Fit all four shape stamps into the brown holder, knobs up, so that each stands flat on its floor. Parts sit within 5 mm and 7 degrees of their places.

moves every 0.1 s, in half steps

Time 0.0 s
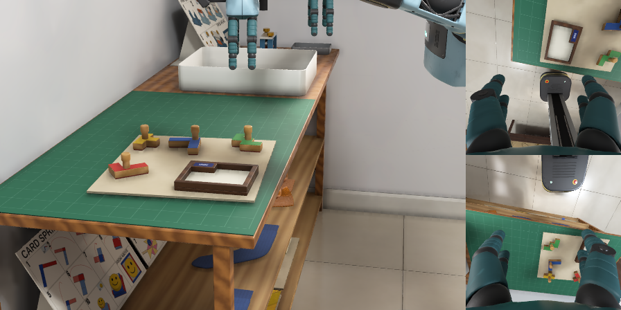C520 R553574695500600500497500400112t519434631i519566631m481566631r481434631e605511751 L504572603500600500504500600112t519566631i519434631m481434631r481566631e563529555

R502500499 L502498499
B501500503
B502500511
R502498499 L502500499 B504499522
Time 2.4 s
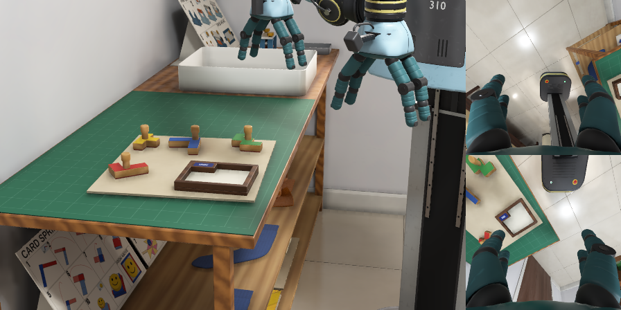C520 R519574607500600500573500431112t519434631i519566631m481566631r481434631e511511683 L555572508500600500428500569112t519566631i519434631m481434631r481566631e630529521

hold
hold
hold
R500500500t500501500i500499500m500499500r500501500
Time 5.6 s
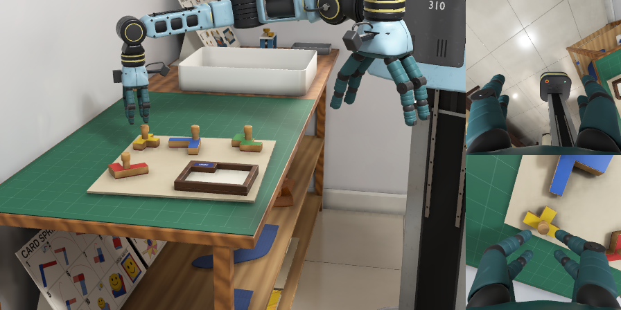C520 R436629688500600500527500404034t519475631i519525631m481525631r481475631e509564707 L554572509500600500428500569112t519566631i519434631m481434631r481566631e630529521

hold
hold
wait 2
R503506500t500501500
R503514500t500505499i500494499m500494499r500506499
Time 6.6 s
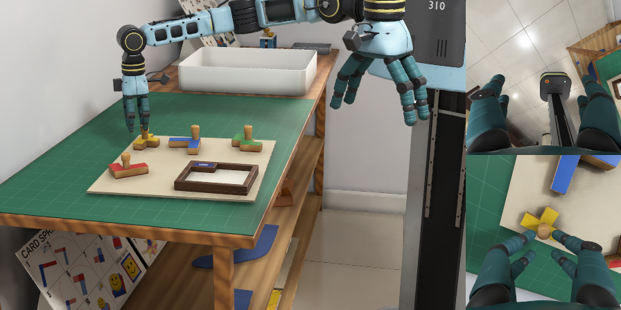C520 R435635688500600500527500404022t519482631i519520631m481520631r481480631e509568706 L554572509500600500428500569112t519566631i519434631m481434631r481566631e629529521

R504516499t500505500i500496500m500496500r500504500
Rt500505500i500496500m500496500r500504500
R504502499500500500500t500499500i500501501m500496501r500504501
Ri500501500m500496500r500504500
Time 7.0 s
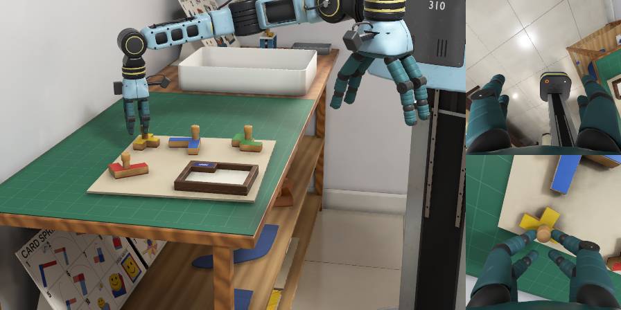C520 R435637688500600500527500404020t519483632i519519631m481515631r481485631e509569706 L555572509500600500428500569112t519566631i519434631m481434631r481566631e629529521

Rm500496500r500504500
R503498500m500495500r500505500
Rm500495500r500505500
Rm500495500r500505500
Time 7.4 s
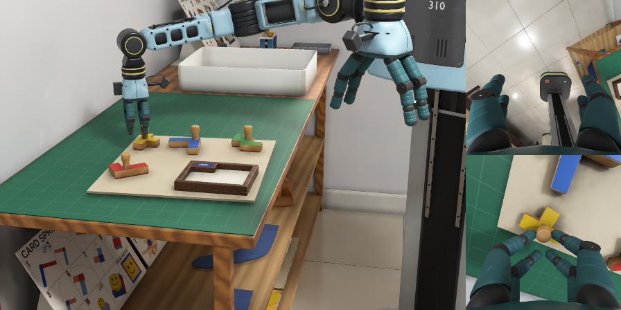C520 R435637688500600500527500404021t519482631i519519631m481510631r481490631e509569706 L554572509500600500428500569112t519566631i519434631m481434631r481566631e629529521

Rm500495500r500505500
Rm500495500r500505500
Rt500504499i500495499m500496499r500504499
Rt500511496i500485495m500488493r500512493
Rt500516494i500477491m500480488r500520488
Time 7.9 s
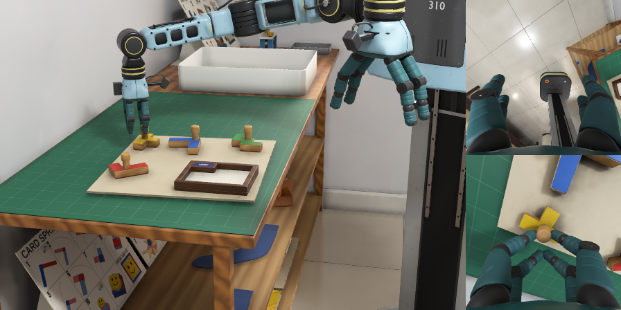C520 R435637688500600500527500404016t519485631i519517631m481506630r481494630e509569706 L554572509500600500428500569112t519566631i519434631m481434631r481566631e629529521

Rt500516493i500476489m500478487r500522487
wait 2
R508496501i500476489
R508494501
hold
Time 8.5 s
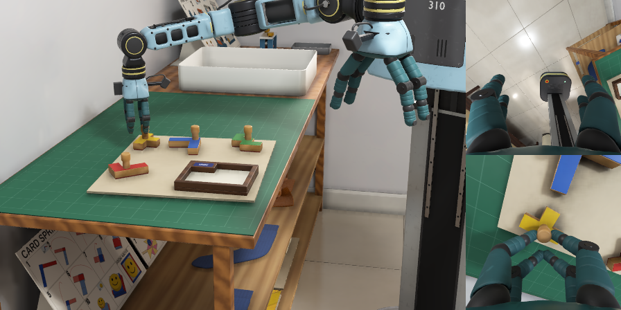C520 R435637688500600500527500404015t519486630i519517631m481505630r481495630e509569706 L554572509500600500428500569112t519566631i519434631m481434631r481566631e629529521

hold
hold
hold
R504482502
R504464502
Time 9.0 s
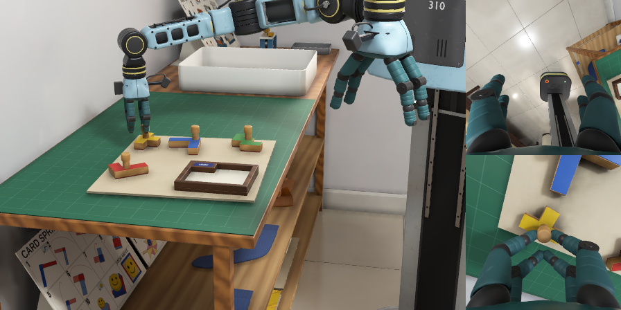C520 R436636688500600500527500404015t519486630i519517631m481505630r481495630e509568706 L554572509500600500428500569112t519566631i519434631m481434631r481566631e629529521

R504434502
R506412501
R506412498
R507428500
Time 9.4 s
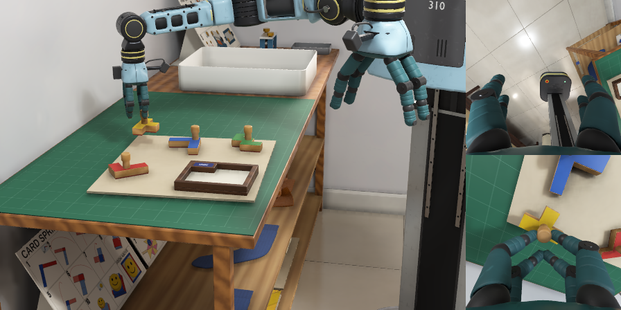C520 R435625689500600500527500404015t519486630i519517631m481505630r481495630e510563708 L554572509500600500428500569112t519566631i519434631m481434631r481566631e629529521

R507456500
R506478501
hold
hold
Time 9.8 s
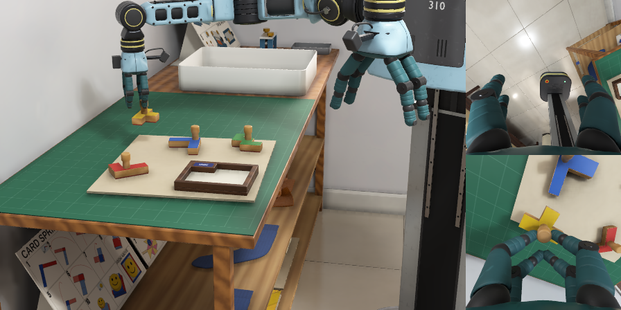C520 R436620688500600500527500404015t519486630i519517631m481505630r481495630e510563708 L554572509500600500428500569112t519566631i519434631m481434631r481566631e629529521

R506496501
hold
hold
hold
R513498488500494500500
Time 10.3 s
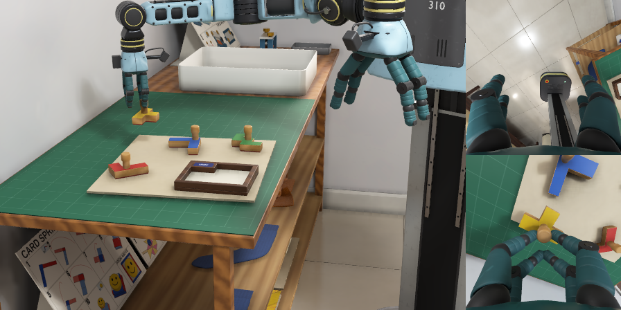C520 R436620688500600500527500404015t519486630i519517631m481505630r481495630e510563709 L554572509500600500428500569112t519566631i519434631m481434631r481566631e629529521

R524498472500488500500
R546498444500474500500
R567498419500460500500
R586496394498444501500
